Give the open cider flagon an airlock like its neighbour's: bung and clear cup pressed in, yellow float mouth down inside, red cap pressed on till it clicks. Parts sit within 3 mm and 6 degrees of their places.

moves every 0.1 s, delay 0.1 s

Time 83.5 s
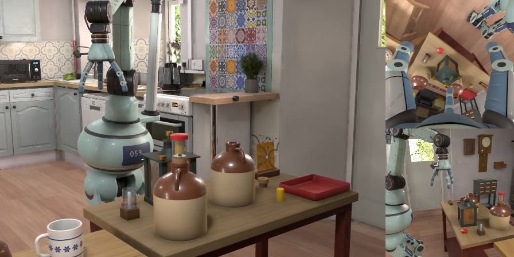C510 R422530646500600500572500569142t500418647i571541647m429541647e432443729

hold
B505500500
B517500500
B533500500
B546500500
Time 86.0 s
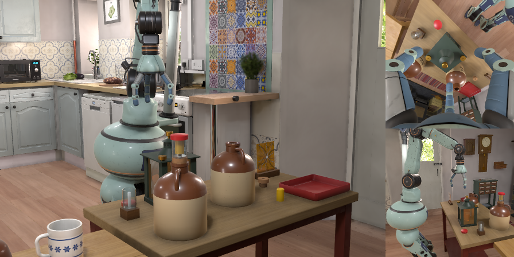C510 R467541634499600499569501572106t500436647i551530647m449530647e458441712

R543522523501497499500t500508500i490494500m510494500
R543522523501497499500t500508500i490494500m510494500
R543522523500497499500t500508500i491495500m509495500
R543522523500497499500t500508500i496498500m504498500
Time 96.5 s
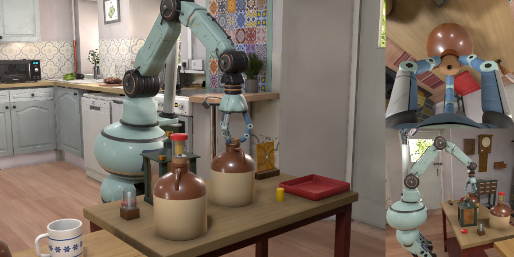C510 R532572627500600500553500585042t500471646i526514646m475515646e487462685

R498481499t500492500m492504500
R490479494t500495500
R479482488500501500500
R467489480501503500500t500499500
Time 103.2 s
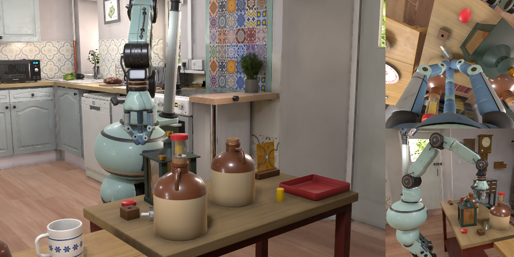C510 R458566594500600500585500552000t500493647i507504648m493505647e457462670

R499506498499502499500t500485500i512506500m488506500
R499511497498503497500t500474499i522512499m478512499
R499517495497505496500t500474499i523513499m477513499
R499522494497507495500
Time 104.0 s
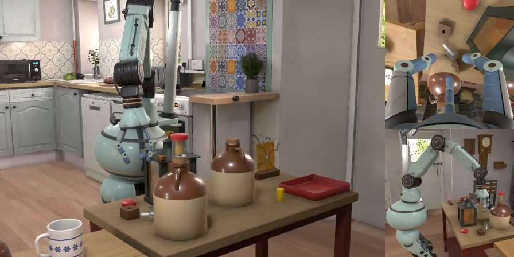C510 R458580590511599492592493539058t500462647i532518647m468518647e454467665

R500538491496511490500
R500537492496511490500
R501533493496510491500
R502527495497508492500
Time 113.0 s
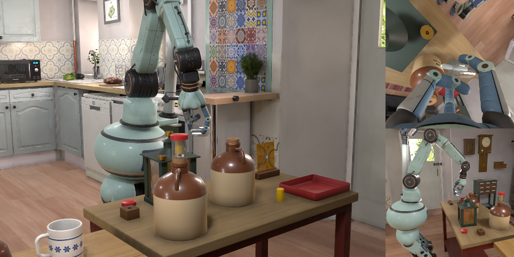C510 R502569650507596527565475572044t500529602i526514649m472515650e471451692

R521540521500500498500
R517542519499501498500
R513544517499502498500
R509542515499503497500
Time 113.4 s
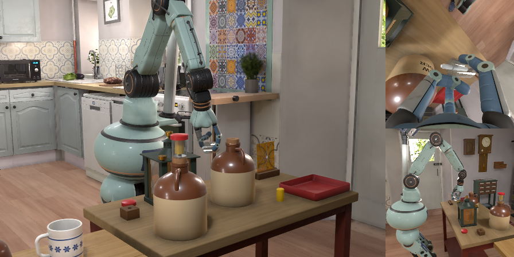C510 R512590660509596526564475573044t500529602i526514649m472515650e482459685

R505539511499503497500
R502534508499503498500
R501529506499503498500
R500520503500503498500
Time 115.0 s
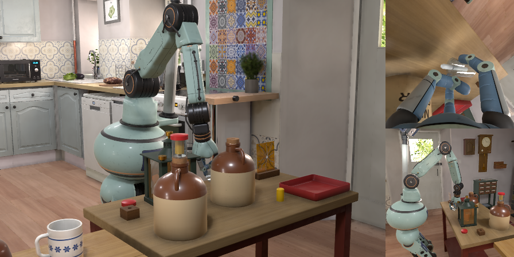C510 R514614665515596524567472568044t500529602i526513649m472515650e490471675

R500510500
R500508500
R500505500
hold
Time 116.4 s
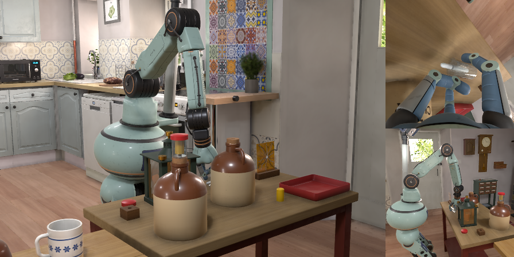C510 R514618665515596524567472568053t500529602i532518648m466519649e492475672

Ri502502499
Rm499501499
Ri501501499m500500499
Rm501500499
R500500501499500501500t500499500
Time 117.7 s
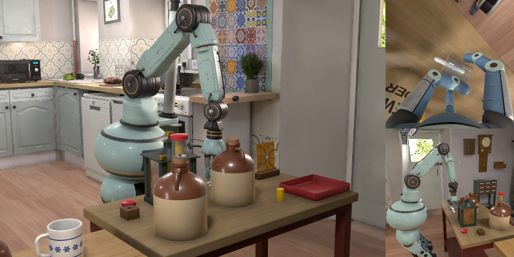C510 R517616669493600497567507573055t500528601i534520647m466519646e501471686

R505499505486499510500t500501501
R505499504486499510500
R505499505487499511500
R506499505487499510500t500500499
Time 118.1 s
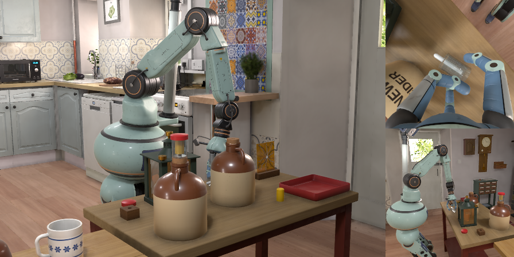C510 R519616671476594475562535570055t500529602i534520647m466519646e512474696

R506500506487499510500t500499500
R506501506487499511500t500499500
R506501507488499510500
R506501507489499509500
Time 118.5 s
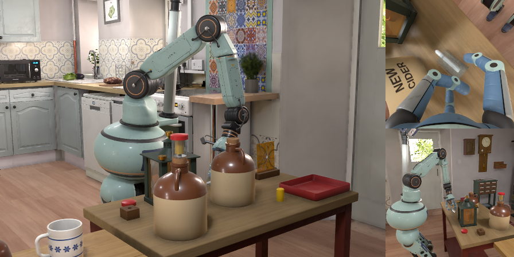C510 R521616673464584459555555563055t500528602i534520647m466519646e519479702

R505501506492499506500
hold
R500500500499500501500t500500499
hold
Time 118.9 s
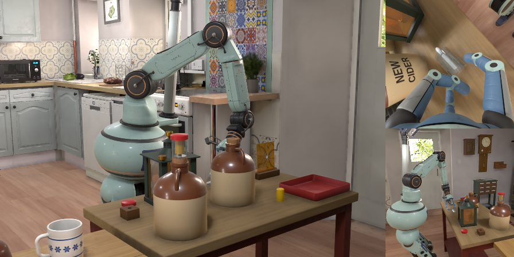C510 R523616675458577451550564558055t500528602i534520647m466519646e525484707

hold
Rt500500501
hold
R500500501
R501501502
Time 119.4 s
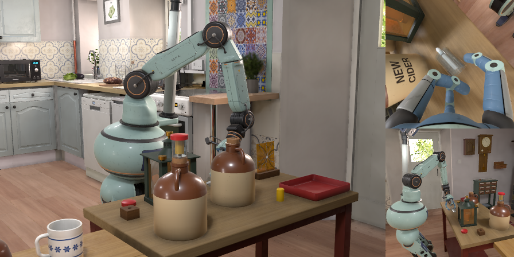C510 R523616674458576451550565558055t500528602i534520647m466519646e525485707

R502501502t500500499
hold
hold
Rt500500501
hold
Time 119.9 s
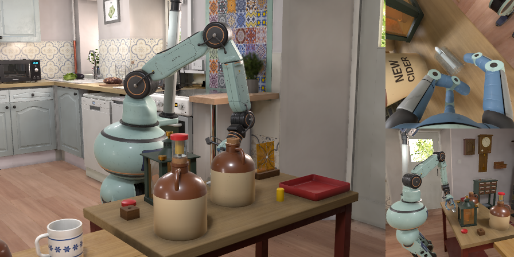C510 R523616675458576451550565558055t500528601i534520647m466519646e525485708

Ri499499501m501499501
hold
Rt500500499
Ri499499501m502499501
Ri499499501
Rt500500501i499499501
Ri498499500m502499500
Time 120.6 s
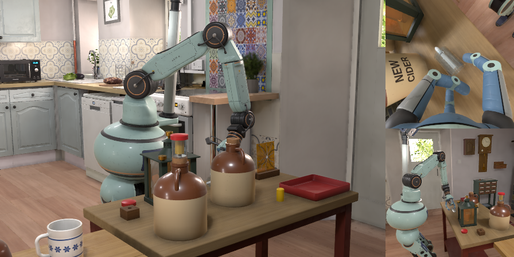C510 R523616675458576451550565558052t500528602i532518648m468518648e525485708

Ri498499501m502499501
hold
Rt500500499i498499501
Ri498499500m502499500
Ri497499500m502499500
Ri497499499m502499500
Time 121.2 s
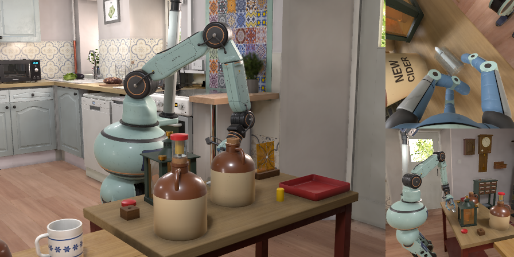C510 R523616675458576451550565558048t500528601i530517649m471517649e525485708

Rt500500501i497499500m502499500
Ri498498500m502499500
Rm502499500
Rt500500499i497498500
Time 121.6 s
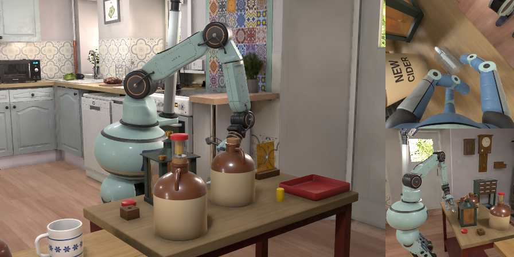C510 R523616675458576451550565558045t500528602i528516649m472516649e525485708

Rm502500500
hold
Ri498500499
Rt500500501
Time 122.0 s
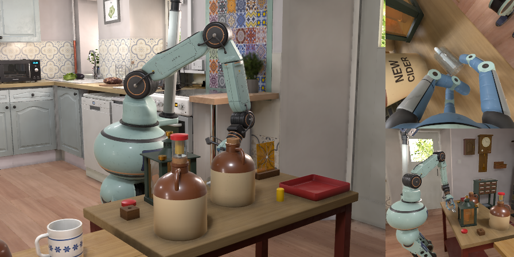C510 R523616675458576451550565558045t500528601i527515650m472516649e525485708

Rm503499500
R500498500
R500494500
R500490500
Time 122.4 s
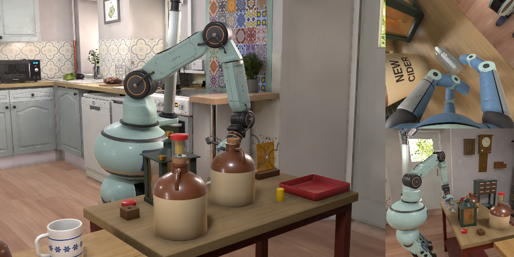C510 R523615675458576451550565558045t500528602i527515649m472516650e524484708

R500485500
R500482500
R500481500
R500484500
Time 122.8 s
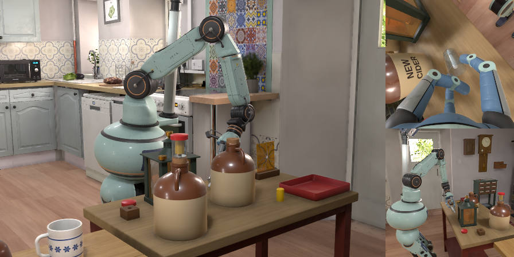C510 R523609675458577451550564558045t500528602i527515649m472516650e522479709

R500488500
R500492500
hold
hold
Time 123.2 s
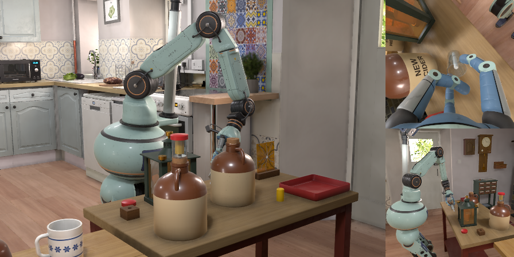C510 R523604675458576451550564558045t500528602i527515649m472516650e519475709

hold
hold
hold
R500496498501500499500
R500490496502500498500
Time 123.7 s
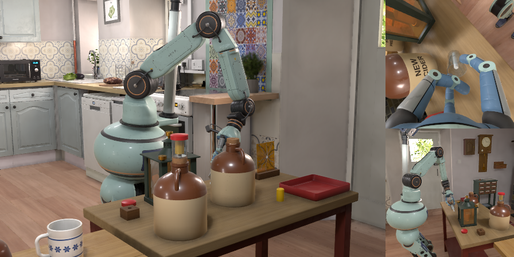C510 R523604675458577451550564558044t500528602i527515649m472516650e519475709

R499483493503501497500
R499478491504501496500
R499472487505501495500
R499466485507502495500
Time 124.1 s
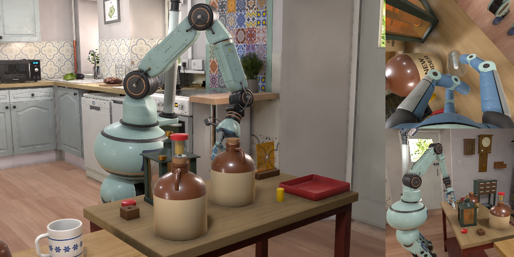C510 R523595672462581456554558561045t500528602i527515649m473516650e512468708

R499461483508502494500
R499459481508502493500
R499457479508502492500
R500458479508502492500
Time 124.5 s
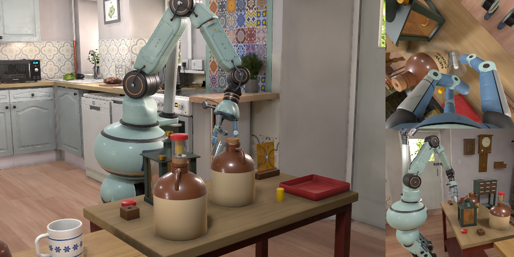C510 R523578664470589467561545565045t500528602i527515649m473515650e495455706

R501457477508502492500
R501459475509502492500
R502461472509502492500
R502465469508502492500
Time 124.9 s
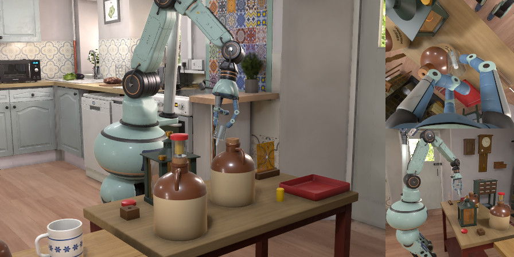C510 R524558652483597482569525568045t500528602i527515649m473515650e478447707

R504469465508502492500
R506475462508503492500
R507483461508503492500
R507490463506502492500
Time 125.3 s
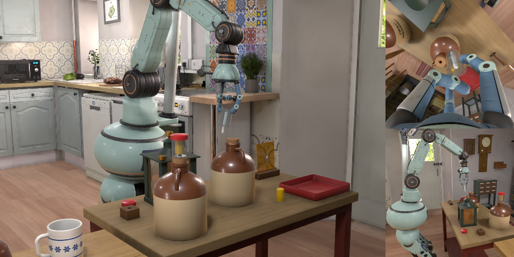C510 R526546636495600495574508567045t500528602i527515649m473515650e477449700

R506496469505501493500
R504501477504501495500
R503504484502501497500
R503504489501501498500
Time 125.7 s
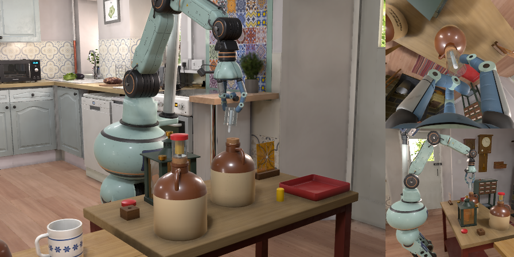C510 R528546626503600501575497566044t500528602i527515649m473515650e479454691

R502502494
hold
hold
hold
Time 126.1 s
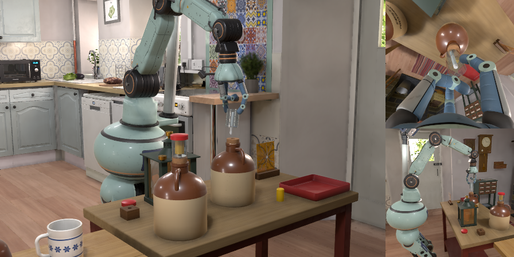C510 R529547624504600501575496566045t500528602i527515649m473515650e480455690

hold
hold
hold
hold
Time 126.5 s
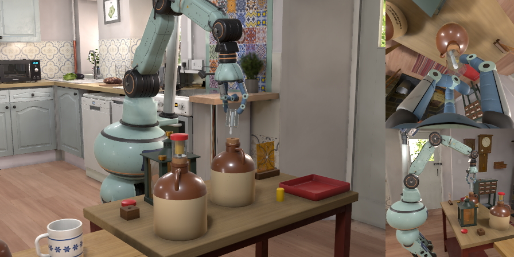C510 R529547624504600501575497566044t500528602i527515649m473515650e480455690

R503505503
R506510506
R505512505
R502510502
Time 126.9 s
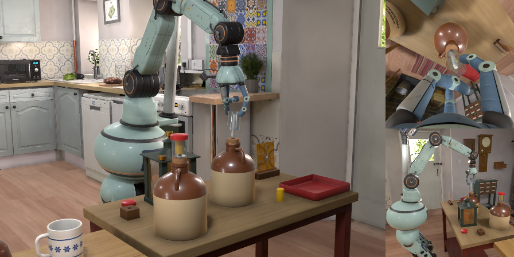C510 R530549626503600501575497566045t500528602i527515649m473515650e481455690

R500506501
hold
R500500500
hold
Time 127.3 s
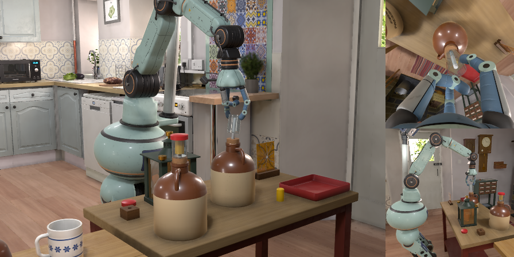C510 R531552626504600501575497566045t500528602i527515649m473515650e481455690

R499500499
R497501497
R495503495
R496505496
R498507499
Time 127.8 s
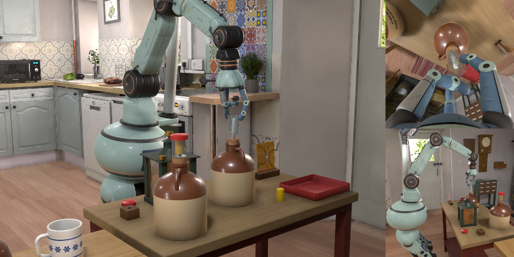C510 R529552625504600501575497566045t500528602i527515649m473515650e481456689

R500508500
R500508500
hold
hold
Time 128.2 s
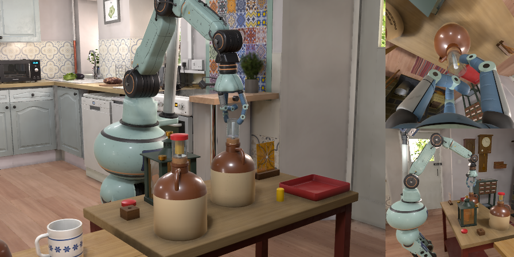C510 R529556624503600501575497566045t500528602i527515649m473515650e481457688

hold
R500500500
Ri502501500m498501500
Rt500500499
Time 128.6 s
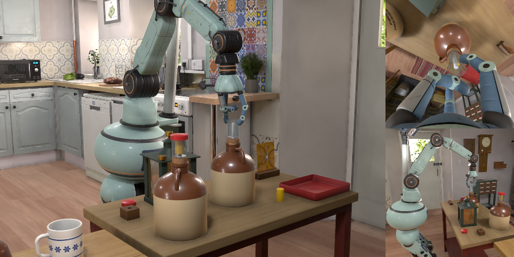C510 R529556624504600501575497566044t500528602i527515649m473515650e482457688

Ri502501500m498501500
hold
Ri501501499m499501499
Rt500500501
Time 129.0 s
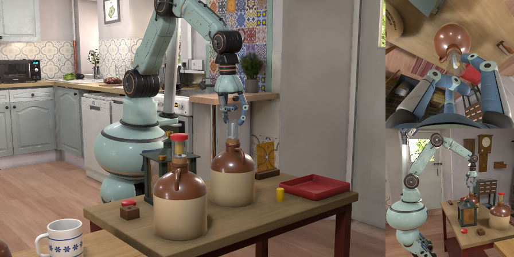C510 R529556624504600501575497566048t500528601i529516649m470517650e482457688

Rm499501500
Ri501501500m499501500
Rt500500499i501501499m499501499
Rm499501499
Ri501501499
Rt500500501m499501499
Ri501501499m499501499
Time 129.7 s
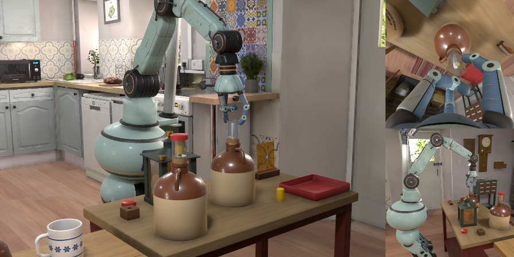C510 R529556624504600501575497566050t500528601i531518647m469518648e482457688

R500498500i505503500m495502499
R501491501
R503484502500500501500m497502499
R506487506499500503500
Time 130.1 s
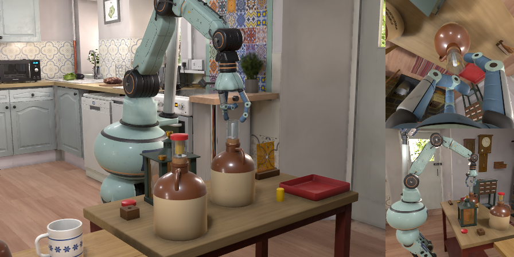C510 R529553624503600501575497566057t500528602i535520647m465520647e481456689

R510494508499500503500
R508498506
hold
hold
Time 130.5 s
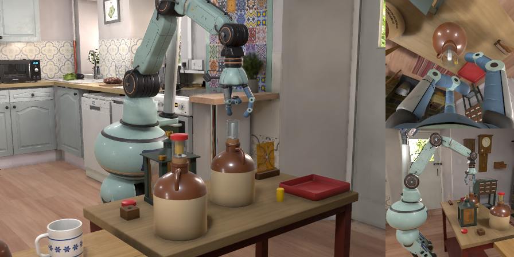C510 R532550627500600500575500566058t500528602i536521647m465521646e482456691

hold
Rt500489517i491495499m509494500
Rt500457539i496498499m503498500
Rt500443539
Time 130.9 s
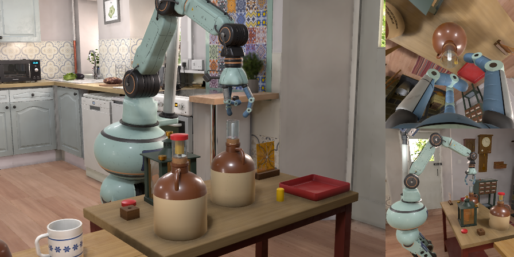C510 R532550627500600500575500566047t500522614i532518647m468518647e482456691

Rt500453523i501501500
Rt500474507
hold
Rt500494501
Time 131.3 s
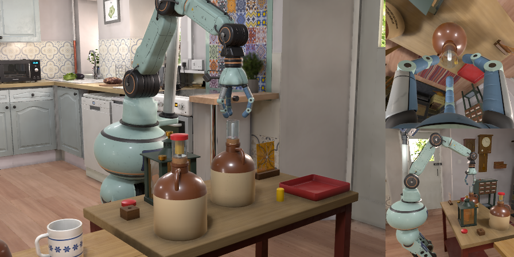C510 R532550627500600500575500566055t500467646i532519646m468519647e482456691

hold
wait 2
R500506500t500505500i496497500m504498500
R500513500
R500515500t500505500i496497500m504498500
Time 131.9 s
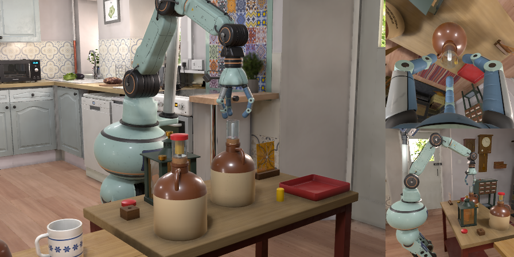C510 R532551627500600500575500566057t500464647i531518646m468518647e483456690

R500511500t500505500i496498500m504498500
R500507500t500505500i496498500m504498500
R500504500t500505500i496498500m504497500
Rt500505500i496498500m504497500
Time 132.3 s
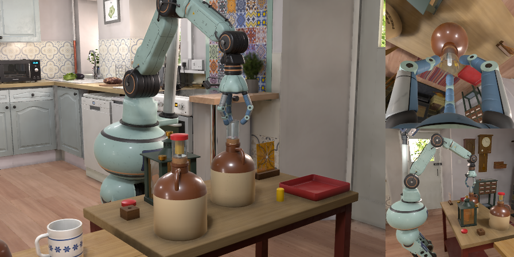C510 R532556627500600500575500566044t500471647i526515646m473516646e484457689

Rt500505500i496498500m504498500
Rt500501500i499499500m501500500
Rt500505498i494496498m506497498
Rt500509496i489493495m511493495
Rt500512495i485491493m514491493
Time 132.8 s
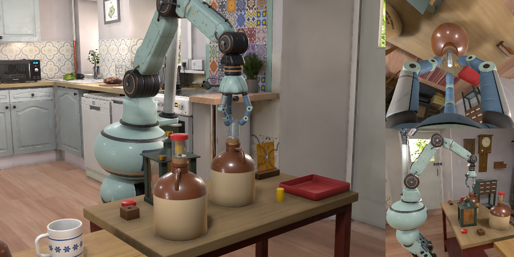C510 R532557627500600500575500566038t500474647i524514647m476514647e484457689

Rt500511496m513492494
hold
Rt500513495i484490493m516491493
R500503500t500519491i476486487m524486487
R500507500t500521490i474485485m526485486
R500509501
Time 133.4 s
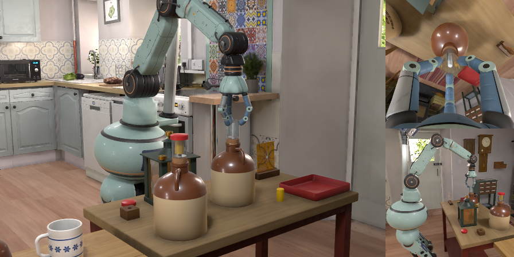C510 R532557627500600500575500566035t500476646i523513646m477513646e484457689

R500512501
R500514500
R501516500
hold
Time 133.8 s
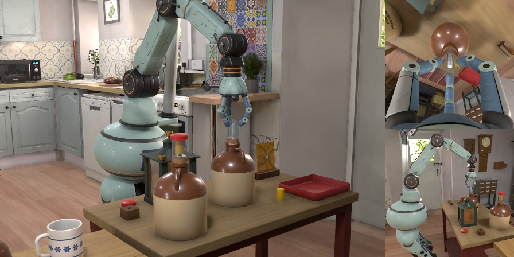C510 R532558627501600499575500566035t500476646i522513645m477513645e484457688

hold
hold
R501508500
R501503500
R501501500
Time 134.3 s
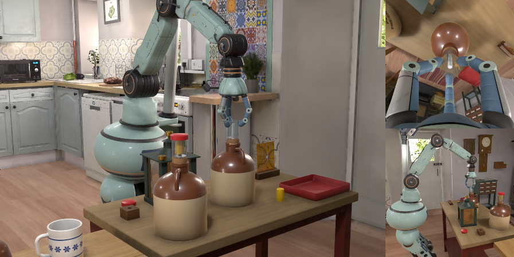C510 R532558627501600500575500566035t500476646i522512645m477512645e484458688

R501499500
R501499500
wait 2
Rt500511496i486492495m513493495
R501501500t500501500i499500500m501500500
Rt500498500i502501500m498501500
Rt500496500i503502500m497502500
